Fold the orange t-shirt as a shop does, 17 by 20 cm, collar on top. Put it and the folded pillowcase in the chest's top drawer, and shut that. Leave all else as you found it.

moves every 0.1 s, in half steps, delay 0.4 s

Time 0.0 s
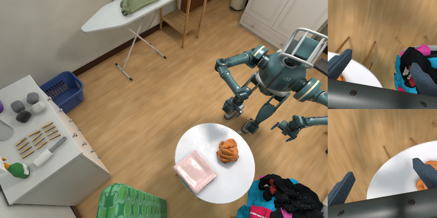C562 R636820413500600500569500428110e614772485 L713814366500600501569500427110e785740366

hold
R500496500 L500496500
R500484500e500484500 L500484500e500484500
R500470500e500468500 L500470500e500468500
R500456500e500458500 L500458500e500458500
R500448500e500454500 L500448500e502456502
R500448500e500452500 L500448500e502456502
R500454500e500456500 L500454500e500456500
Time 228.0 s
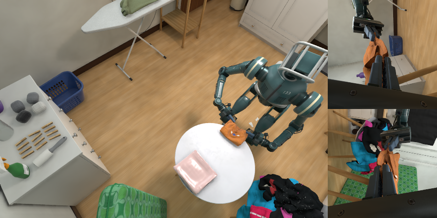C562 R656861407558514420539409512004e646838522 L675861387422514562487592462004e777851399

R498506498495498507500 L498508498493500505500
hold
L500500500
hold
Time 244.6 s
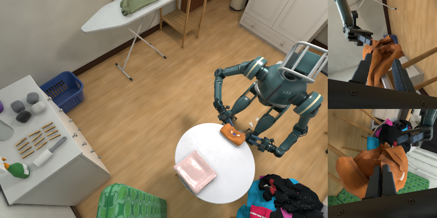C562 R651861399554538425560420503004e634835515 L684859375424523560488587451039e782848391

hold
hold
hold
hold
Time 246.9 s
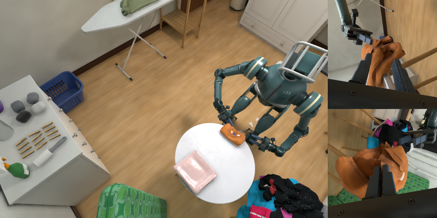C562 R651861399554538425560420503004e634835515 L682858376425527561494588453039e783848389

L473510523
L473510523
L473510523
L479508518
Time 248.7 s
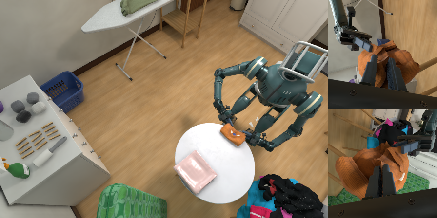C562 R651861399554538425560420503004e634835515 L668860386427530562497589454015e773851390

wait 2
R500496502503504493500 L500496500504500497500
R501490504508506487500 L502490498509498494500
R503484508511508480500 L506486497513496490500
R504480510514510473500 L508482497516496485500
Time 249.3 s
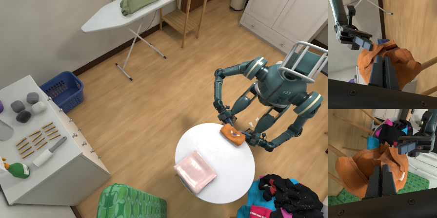C562 R651861399554538425560420503004e634835515 L668860386427530562497589454003e772851390

R506480511515510469500 L508482497517494483500
R506478511513510469500 L507480495519494483500
R504478512513510469500 L508482497520494485500
R504480512516512471500 L508480497520494485500
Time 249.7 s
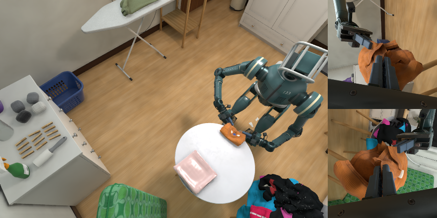C562 R651858400555536425551414495004e634834516 L669858385428529563503592460003e773851389

R503478508516512471500 L505478495519494483500
R499474504516510471500 L503476493521494480500
R496470501518510471500 L499474494523492480500e491500493
R494468499520510472500 L497470492523490480500e489502496
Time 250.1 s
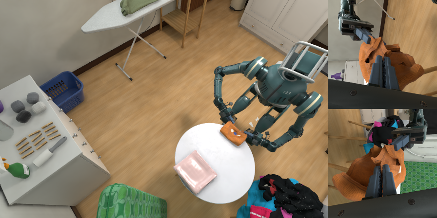C562 R652854403557532424529406483004e634832519 L670854385429529564515595474003e773850388

R493468497520510472500e476478500 L497466492525490478500
R491468497520510472500e476478500 L496468490525488478500
R491468497520512474500 L497468492525488478500
R491468497520512474500 L497468492525490478500
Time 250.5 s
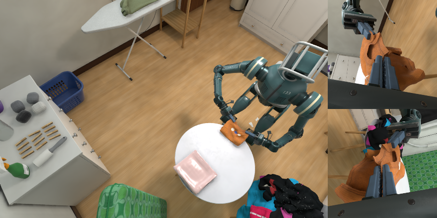C562 R652849404557530423510405471004e632830520 L671849384430529565528595488003e772850386

R491468495520512472500 L494468489527490477500
R489468492520510472500 L492468487527488477500
R486470486520510474500 L486468486525488478500
R481470483520512474500 L483468483524490476500
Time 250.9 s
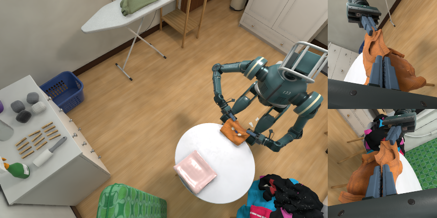C562 R650841403557530423486412455004e627826520 L670842382429529564545589509003e770850384

R479468483520512474500 L481468481524490476500
R479468483520512474500 L481468481525488478500
R481468483522512474500 L481468481525488478500
R481468481522512472500 L481468481524488476500
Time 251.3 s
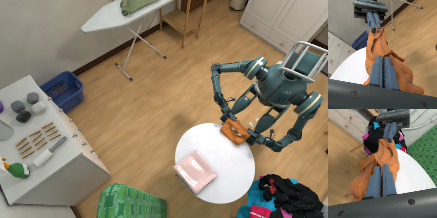C562 R648835401557530424466424445004e623823519 L668835379429529564558576529003e767849379

R478470479520510474500 L478470479522488476500
R474472476520512474500 L474474476522488476500
R469476469522512476500 L469478469522488476500
R462480464524512476500 L464480463522488474500
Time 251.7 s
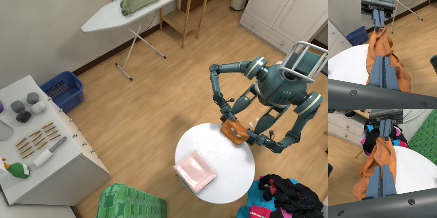C562 R643828397556531424448441438004e619820515 L664828375430530564567559546003e760848373

R459480462523514478500 L461482462520488474500
R459482462523514478500 L459482462520488474500
R460482464525512478500 L459482462520488474500
R459484462524512476500 L459484460520486474500
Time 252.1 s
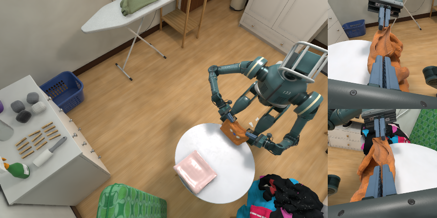C562 R637822391556533424434462435004e615818508 L658823370430532564571537559003e753845367

R457492460523516478500 L459492460518484475500
R455504459521520480500 L459504458516482475500
R455510459521520482500 L456510456516480475500
R455510459521520482500 L456512456516480475500
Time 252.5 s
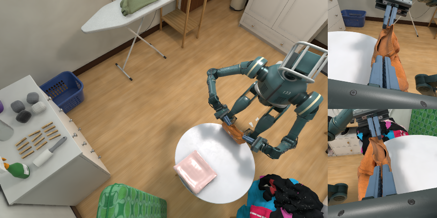C562 R629818383556537426424486436004e611815498 L649819361432536563571514569003e743840359

R452510457523520482500 L456512456516480475500
R453512459523520482500 L457512458517480477500
R457518460521522482500 L459518458515478477500
R459526462521522482500 L459526462514478475500
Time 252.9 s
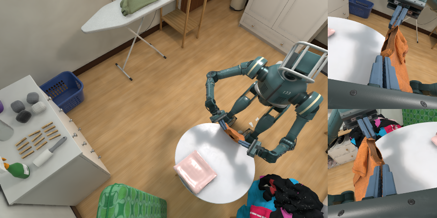C562 R620819374552541425416508446004e608813489 L640819353431541559562492578003e735834355

R460530464522522484500 L462530464515478477500
R462530466520522485500 L464532463513478478500
R469526473516520487500e499486470 L471526470509482482500
R478518479513514490500 L478518479508486487500
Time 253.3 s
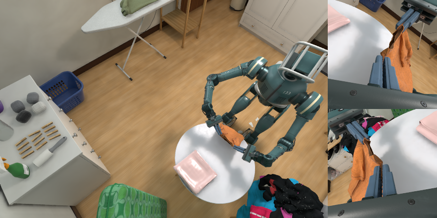C562 R610823366547547425412527462004e607810479 L631823344430546554547472584003e728828352

R488510490 L490510487
R495504497502502500500
R498500500
hold
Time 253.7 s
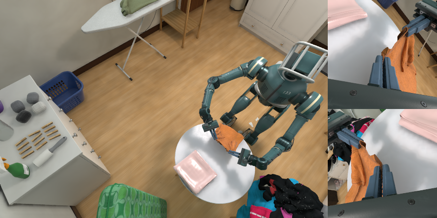C562 R603828359541552426411541479004e607808471 L623829337430552549530459586003e721823351

L500500500500498498500
hold
hold
hold
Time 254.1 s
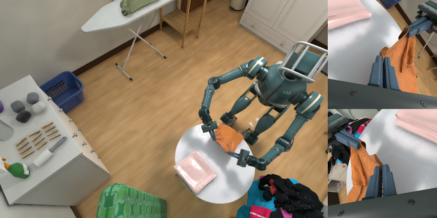C562 R602829358541553426411542481004e607807469 L623830336430553548528458586003e720822351

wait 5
R493508495504506497500 L495506495501496496500
R486516490507512495500 L488516490505490493500
R479526481511516492500 L479526483506484489500
R474532478515520492500 L474534478508480485500
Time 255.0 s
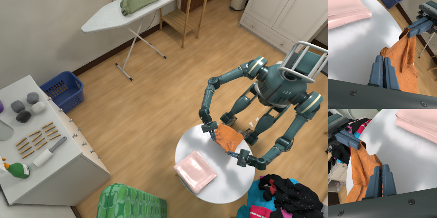C562 R602829358541553426411542481004e607807469 L623830336430553548527457586003e720822351

R471536474517522491500 L471536474507478483500
R472536476516522489500 L473538474509478482500
R474538478516522489500 L474538478509476482500
R476540480515524490500 L476540480509476482500
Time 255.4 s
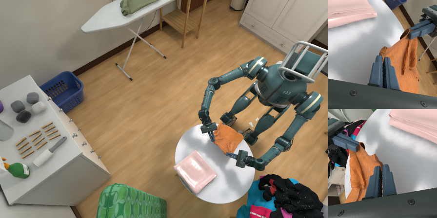C562 R600832356537555426412546490004e608807467 L620833334430555545519454587003e718821351

R477540482514526488500 L479540483510476484500
R479540485512524488500 L481540483510476486500
R486534486511518490500e506484475 L484534486508480489500
R488526490509514492500e501474482 L488522490505486491500
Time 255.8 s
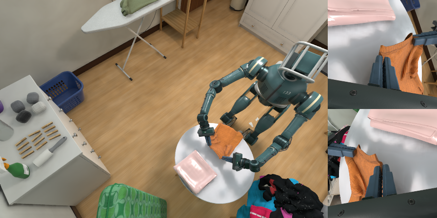C562 R594840351530562428416553510004e610806459 L614841329431561538499447585003e713817352

R491510495e498480490 L495512495501492496500
R498502498502504500500
hold
hold
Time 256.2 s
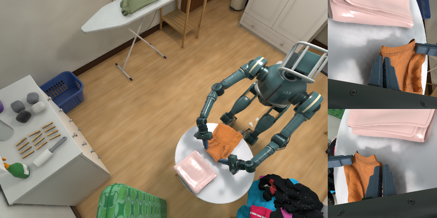C562 R590849347524566429423558528004e612804452 L610849326432566531480442579003e708813353

hold
hold
hold
hold
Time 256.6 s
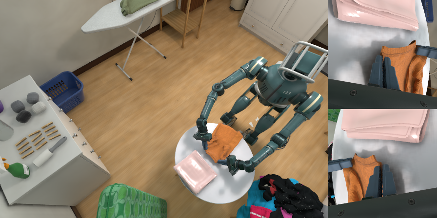C562 R589850347522567430425558532004e612802451 L609850325432567529476442578003e707812354

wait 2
R497502496498500502500 L499502496
R497504492499500504500 L496504490498498500500
R496506487499502506500 L495504485494498501500
R495506481497504509500 L495506481490498502500
R494506479497504509500 L495506481490498504500
R495508481497502509500 L495508481492496503500
R495506483499502508500 L495506483492496503500
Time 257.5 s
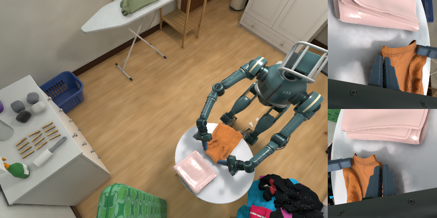C562 R589850346521567429424557532004e613802450 L609851324432567529476442578003e707811353

R498504488499502506500 L496504487
R497500494
L500500498
L500500500498500500500
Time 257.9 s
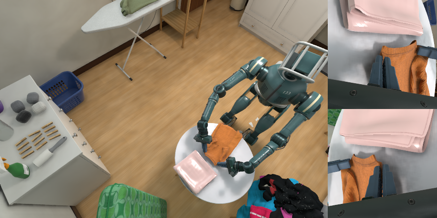C562 R587852342516567428422553532004e615802447 L608852320430567524476446581003e706810353

hold
hold
hold
hold
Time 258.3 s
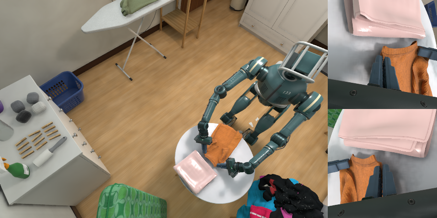C562 R587852340513567427420551533004e616802445 L607852318429567522476448582003e705809353

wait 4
R509494494500500500520e494488501
R517490491e490482504
R513490494e490482504
R506498499e496494503
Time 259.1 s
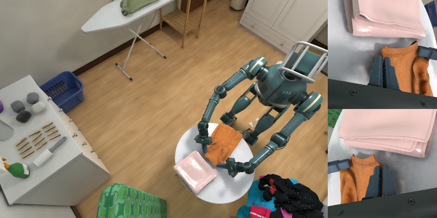C562 R587852340513567427420551533004e616802445 L607852318429567521476448582003e705809353

hold
hold
hold
hold
